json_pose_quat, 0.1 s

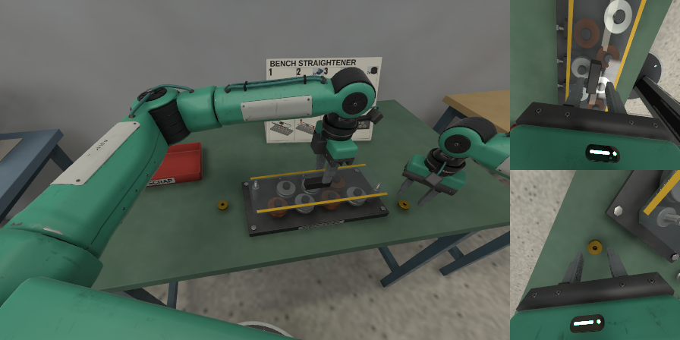R 561 -350 51, 0 1 -100, 44 90 1, 42. L 524 -87 140, -1 0 -100, -94 -35 1, 38. Camera 135 13 526, 68 13 -72, 19 -98 0
{"right": {"position": [0.561, -0.350, 0.051], "rotation": [0.001, 0.224, 0.975, 0.003], "gripper": 0.042}, "left": {"position": [0.524, -0.087, 0.140], "rotation": [0.003, 0.821, -0.571, -0.004], "gripper": 0.038}}

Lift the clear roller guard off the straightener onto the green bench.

{"left": {"position": [0.525, -0.088, 0.139], "rotation": [0.004, 0.819, -0.574, -0.001]}}
